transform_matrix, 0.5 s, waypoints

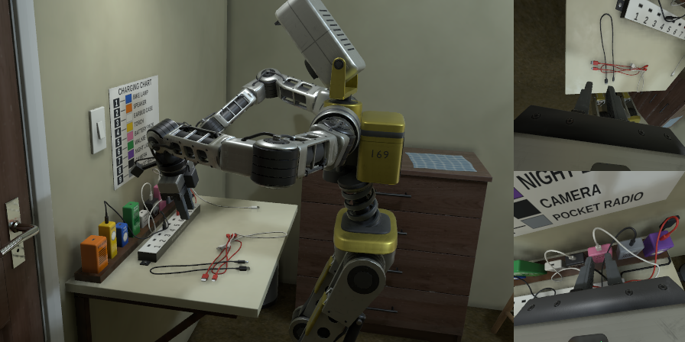R 592 -144 152, 67 -1 -74, 1 -100 1, 21. L 375 316 212, -11 -34 -93, 0 -94 35, 26. Base. Camera -22 1434 672, 19 -94 -29, -98 -21 3
right matrix: 0.739 0.007 0.674 0.592 0.015 -1.000 -0.005 -0.144 0.673 0.014 -0.739 0.152; gripper: 0.021
left matrix: 0.994 0.001 -0.108 0.375 -0.036 -0.938 -0.344 0.316 -0.102 0.346 -0.933 0.212; gripper: 0.026
base: 0.000 0.000 0.000

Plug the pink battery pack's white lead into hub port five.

right matrix: 0.911 0.058 0.409 0.514 0.074 -0.997 -0.023 -0.169 0.406 0.051 -0.912 0.162; gripper: 0.024
left matrix: 0.994 0.001 -0.108 0.375 -0.036 -0.938 -0.343 0.315 -0.102 0.345 -0.933 0.212
